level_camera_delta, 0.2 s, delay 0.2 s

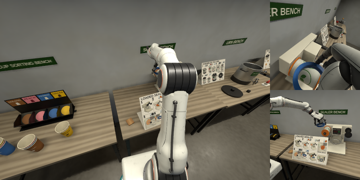R 233 478 809, -6 95 30, 91 -7 40, 79, tips 21 -3 177, 22 132 178, 9 64 89, -15 60 80, -31 59 72. Base. Camera 829, 0 67 74, 100 0 0

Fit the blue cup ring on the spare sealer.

R612492474502507503485t501519502i501482501m500500500r500500500l501500500 B500500500
